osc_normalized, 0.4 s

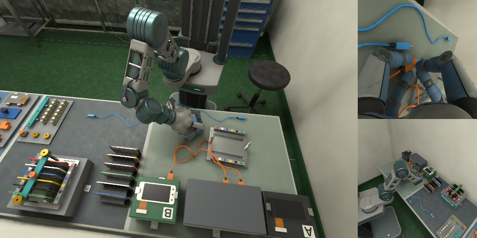R 425 173 32, -40 65 -64, 36 76 54, 15, tips 0 -24 156, 8 0 150, 0 10 150, -24 0 157. Base. Camera 822 217 689, -51 -18 -84, -34 94 0

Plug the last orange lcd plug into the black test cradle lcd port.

[-0.002, -0.003, 0.156, 0.000, 0.000, 0.000, 0.96, 0.000, -0.085, 0.054, 0.112, 0.000, 0.078, 0.000, 0.110, 0.081, -0.113, 0.000, 0.082, 0.000, 0.000, 0.000]
